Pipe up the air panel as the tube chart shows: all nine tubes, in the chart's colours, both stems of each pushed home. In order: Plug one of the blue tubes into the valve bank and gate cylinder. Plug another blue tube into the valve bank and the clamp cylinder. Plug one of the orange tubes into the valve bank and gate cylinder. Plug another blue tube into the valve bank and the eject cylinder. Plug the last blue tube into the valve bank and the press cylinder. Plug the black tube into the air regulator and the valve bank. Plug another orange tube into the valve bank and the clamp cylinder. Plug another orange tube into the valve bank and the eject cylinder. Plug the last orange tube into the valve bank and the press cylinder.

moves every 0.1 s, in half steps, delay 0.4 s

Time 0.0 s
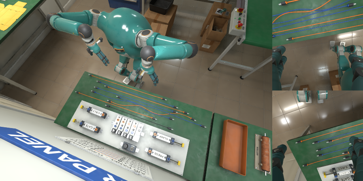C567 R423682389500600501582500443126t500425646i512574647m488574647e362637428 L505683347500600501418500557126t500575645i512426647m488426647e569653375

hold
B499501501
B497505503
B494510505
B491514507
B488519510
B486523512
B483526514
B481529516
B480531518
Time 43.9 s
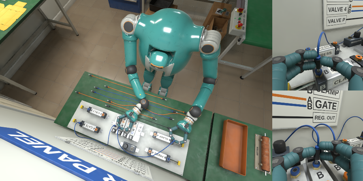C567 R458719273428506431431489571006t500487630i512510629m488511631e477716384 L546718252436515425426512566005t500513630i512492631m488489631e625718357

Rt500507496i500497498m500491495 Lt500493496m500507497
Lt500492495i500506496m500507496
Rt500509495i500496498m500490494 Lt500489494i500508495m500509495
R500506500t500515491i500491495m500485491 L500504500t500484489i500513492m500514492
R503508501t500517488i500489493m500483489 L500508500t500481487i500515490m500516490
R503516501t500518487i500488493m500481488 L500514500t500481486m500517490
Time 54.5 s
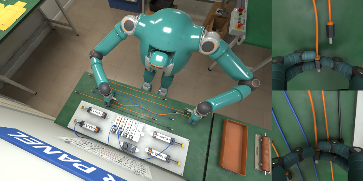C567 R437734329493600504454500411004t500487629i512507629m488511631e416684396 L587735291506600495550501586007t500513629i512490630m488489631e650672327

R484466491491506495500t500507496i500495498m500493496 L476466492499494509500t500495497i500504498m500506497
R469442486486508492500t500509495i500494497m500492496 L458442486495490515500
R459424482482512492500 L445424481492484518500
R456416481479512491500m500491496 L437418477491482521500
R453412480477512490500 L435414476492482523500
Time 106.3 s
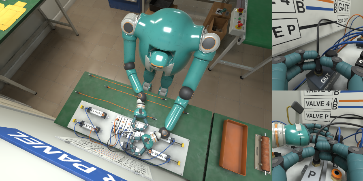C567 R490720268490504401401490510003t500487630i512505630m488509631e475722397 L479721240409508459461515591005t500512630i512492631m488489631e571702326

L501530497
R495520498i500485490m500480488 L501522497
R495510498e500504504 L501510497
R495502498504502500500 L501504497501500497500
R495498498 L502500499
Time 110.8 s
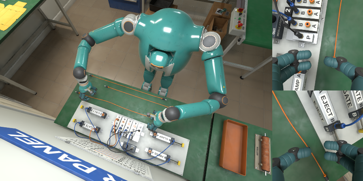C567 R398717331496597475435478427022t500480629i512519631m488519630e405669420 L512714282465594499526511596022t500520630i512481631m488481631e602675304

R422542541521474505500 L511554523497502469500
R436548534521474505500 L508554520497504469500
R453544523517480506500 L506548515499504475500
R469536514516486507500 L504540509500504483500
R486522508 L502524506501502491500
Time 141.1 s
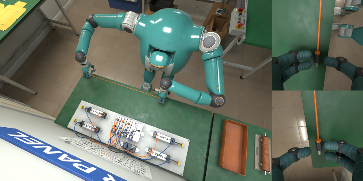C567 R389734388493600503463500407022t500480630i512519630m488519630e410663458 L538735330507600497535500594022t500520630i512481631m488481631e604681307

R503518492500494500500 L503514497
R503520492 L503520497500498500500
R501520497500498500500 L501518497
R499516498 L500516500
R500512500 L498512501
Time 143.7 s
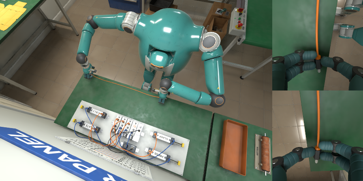C567 R390734386492600503465500406006t500487629i512510630m488511630e410664457 L538735330507600497534500594007t500514629i512491630m488490631e604681307

R503490490497502499500i500497499 L503488492501498502500t500495497i500504498
R511470474493508498500t500505497i500496498 L506470476498496507500t500494497m500506497
R519450456487514501500t500506497m500495498 L508448460499492513500
R525434443481518501500 L512432448498486516500
R530426434477520501500 L513422441497482519500
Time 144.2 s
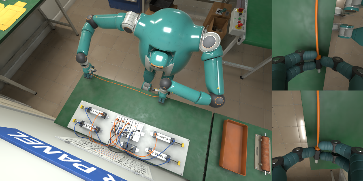C567 R390733386493600502465500406006t500487630i512509630m488511631e410663457 L538734330507600497534500594006t500514630i512491630m488490631e605681307

R531426430475520501500 L513420441497482520500
R531426430472518500500 L513422439496482523500
R529426433470518499500 L512426442494484524500
R531426432470518499500 L511426440492484524500
R529426433470516499500 L511428440492486524500e553454516
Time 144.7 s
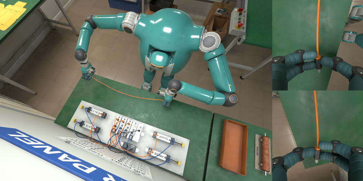C567 R397716370491599485450483415006t500487630i512509630m488511631e408662453 L541716316491599495521507598006t500513630i512491630m488490631e618669305

R530430428469514497500 L512430433491486525500
R530434424468516495500 L512434427489484526500
R528446418467516493500 L510448421489484526500
R527458410466514494500 L508460411489486526500
R525472404467514493500 L508472405488486524500
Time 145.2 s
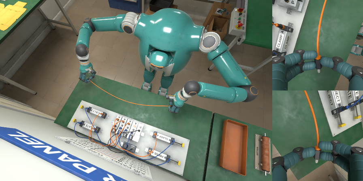C567 R405696350487591460438461432006t500487630i512509630m488511631e406663445 L544695298470594485503517598006t500513630i512491630m488490631e634657309

R525480400468514491500m500494497 L509482402488484524500
R525486398470514490500t500507496i500495498m500493497 L508488400487484522500t500493496i500505497m500507497
R525490398471514492500t500508495i500494497 L507490403487484522500t500492496i500506497
R525490398474514493500m500492496 L505490403485484523500t500492495m500508496
R525492398474514493500 L506490405485486521500
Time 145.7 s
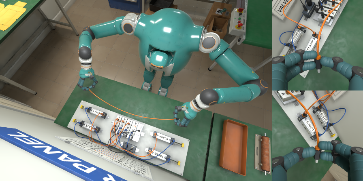C567 R413685325485576437426449456006t500487630i512509630m488511631e405671428 L545685274452583470484526595006t500513630i512491630m488490631e642656314

R525492398474516493500 L504490406486486520500t500492495
R525492398476518492500 L504490406486486520500
R526492397476518494500 L504492406486484518500
R527494399476518494500 L505492408486484518500
R536496404474520495500 L498492413486486520500e471522488
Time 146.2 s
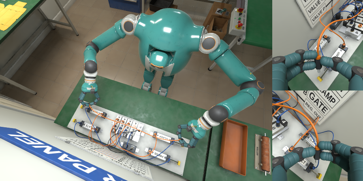C567 R419682296480560422418447480005t500487630i512509630m488511631e412682405 L547682247443568454466532588006t500513630i512492631m488490631e640662314

R547500413474522493500 L489498423485486523500e467524487
R565512436474520493500 L475510447487490522500e467536493
R584524467474518493500 L458522480490498523500e468544502
R594536498477518492500 L446534510494502522500
R595534519479516491500t500507496m500493497e575560505 L441534530495506519500t500493496m500507497
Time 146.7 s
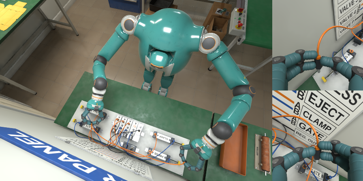C567 R428680269469543415413451507005t500487630i512509630m488511631e428690382 L547680222439550438448534579006t500513630i512492631m488490631e632668311

R597538529482512492500t500506497i500496498m500494498e570558515 L440538539497508519500t500494497i500504498m500506497
R596538531482512492500m500494497e575554520 L441538542497508519500
R595536534481512490500e577548521 L442536544497508520500
R595538534481512490500e578544523 L444540543497508520500
R592546533482512492500e579538525 L446548543497506520500
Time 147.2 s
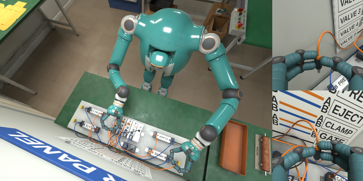C567 R452688268458528413413461530005t500487630i512509630m488511631e449705379 L533688224429533438444528578006t500513630i512492631m488490631e625681313

R586552528482514492500e579532525 L447554540497502520500
R567562519481516490500e569522522 L452564530497498520500
R543574505479518491500e555512513 L456576515497494520500
R517568493483516494500 L468568500496494517500
R501558487488510496500 L476560492498496511500
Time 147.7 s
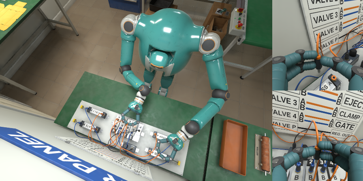C567 R477700277450517415414476545005t500487630i512509631m488511631e470716386 L517699236421517441444520581006t500513630i512492631m488490631e618696320

R495536487493504498500 L486536491498496507500
L494516496
hold
hold
hold
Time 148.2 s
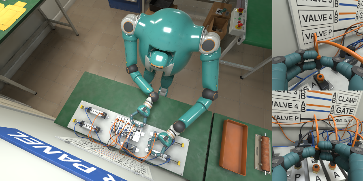C567 R482716276441508420420487558005t500487630i512509631m488511631e479718387 L509715236422505437438514578006t500513630i512492631m488490631e608702323

R498506501 L497504499
R499508503 L496508501
R499510503 L498510501
R501510502 L500512500
R500510500 L500510500
R500508500 L500508500
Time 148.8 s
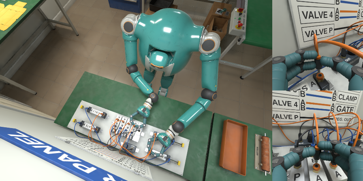C567 R482717276441508420420487558005t500487630i512509631m488511631e479718387 L509716236422505437438513577006t500513630i512492631m488490631e608702323

R500508500 L500508500
R500510500 L500510500
Rt500507496 Lt500493496i500505497m500507497
Ri500495497m500493497
Rt500508495i500494497m500492496 Lt500492495i500506496m500508496
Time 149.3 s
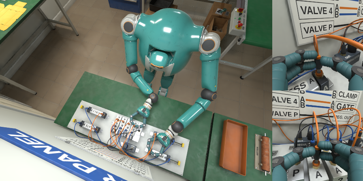C567 R482719276441508420420487558005t500487630i512509631m488511631e479718387 L508719236422505437438514577006t500513630i512492631m488490631e608702323

Rt500509495
hold
hold
R500502500t500511493i500492495m500490495 L500508500t500490494i500508495m500510495
R500506500t500516489i500488493m500486492 L500510500t500484489i500512492m500514492
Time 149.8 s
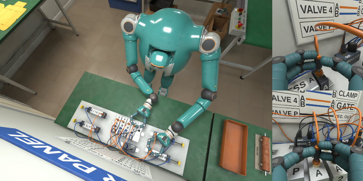C567 R482720276441508420420487558005t500487630i512509631m488511631e480718387 L508719236422505437438514577005t500513630i512492631m488490631e607702322

R500512500t500519486i500485491m500483490 L502516499t500481487i500515490m500517490
R500520500 L502524499
R498528501i500485490 L502528499t500481486
R498534501t500519485m500482489 L502534499i500514491
R497534499 L502538499m500518489
